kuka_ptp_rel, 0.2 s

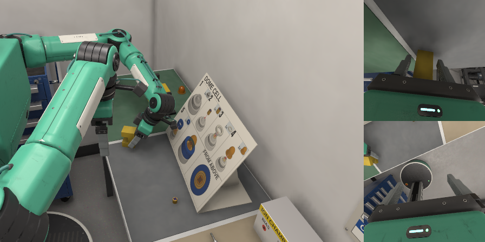R joints 118 53 -86 122 -61 102 -107, 420 -221 315, 0 0 -100, 0 -100 0, 110. L joints 87 24 -101 92 110 -97 52, 495 90 32, -48 14 -86, -28 -96 0, 64. Torso joints 633. Camera 483 -848 834, 16 78 -60, 99 -15 7

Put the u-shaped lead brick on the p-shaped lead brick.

R: PTP_REL {A1 0.22, A2 -0.10, A3 0.12, A4 -0.23, A5 0.26, A6 0.22, A7 -0.02}
L: PTP_REL {A1 -0.18, A2 0.13, A3 -0.77, A4 0.44, A5 -0.22, A6 0.91, A7 0.04}
SET_torso({t1 -2.6})
